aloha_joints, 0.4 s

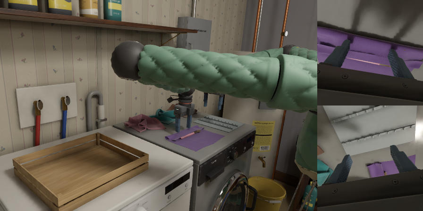R joints 102 54 -107 120 -88 79 -23, 668 -226 112, 0 1 -100, -100 3 0, 80. L joints 97 29 -109 110 90 -73 78, 692 9 35, 0 0 -100, -3 -100 0, 80. Torso joints 653. Base. Camera 35 944 449, 64 -72 -26, -74 -67 4
[1.688, 0.503, -1.910, 1.912, 1.564, -1.270, 1.361, 0.72, 1.776, 0.935, -1.869, 2.092, -1.540, 1.385, -0.405, 0.73, 0.653, 0.000, 0.000, 0.000]

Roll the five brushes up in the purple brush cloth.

[1.680, 0.496, -1.911, 1.904, 1.558, -1.268, 1.371, 0.72, 1.776, 0.936, -1.869, 2.092, -1.541, 1.385, -0.407, 0.73, 0.653, 0.000, 0.000, 0.000]
